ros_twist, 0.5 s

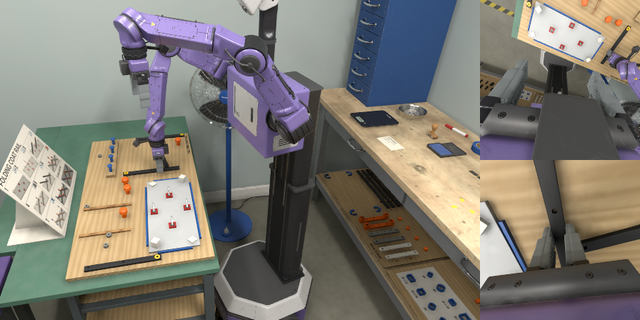R 417 -258 34, 0 0 -100, -21 -98 0, 19. L 521 74 529, 0 0 -100, 0 -100 0, 94. Base. Camera 726 1166 1001, -37 -75 -54, -90 44 2

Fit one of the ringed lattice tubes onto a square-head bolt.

right_twist: {linear: {x: 0.002, y: 0.013, z: 0.106}, angular: {x: 0.00, y: 0.01, z: -0.06}}
right_gripper: {position: 0.000}
left_twist: {linear: {x: 0.000, y: 0.000, z: 0.000}, angular: {x: 0.00, y: 0.00, z: 0.00}}
left_gripper: {position: 0.094}
cmd_vel: {linear: {x: 0.000, y: 0.000}, angular: {z: 0.000}}
